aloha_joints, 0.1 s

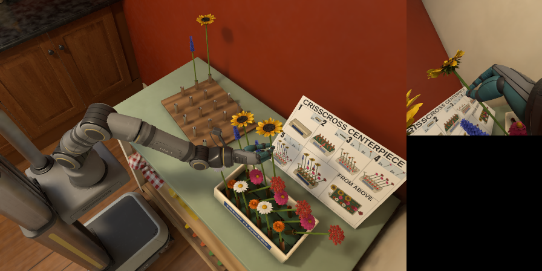R joints 55 32 5 89 -8 -40 75, 506 -486 305, 98 -20 -8, -16 -92 36, 0, tips 13 33 104, 13 48 105, 6 37 58. Torso joints 540. Base. Camera 44 -695 1017, 39 43 -81, 74 -68 -1
[0.967, 0.564, 0.081, 1.559, -0.143, -0.705, 1.303, 0.00, 0.013, 0.033, 0.104, 0.013, 0.048, 0.105, 0.006, 0.037, 0.058, 0.540, 0.000, 0.000, 0.000]

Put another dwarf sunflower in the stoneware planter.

[0.972, 0.611, 0.079, 1.541, -0.154, -0.734, 1.306, 0.00, 0.013, 0.037, 0.103, 0.014, 0.045, 0.104, 0.006, 0.037, 0.058, 0.540, 0.000, 0.000, 0.000]
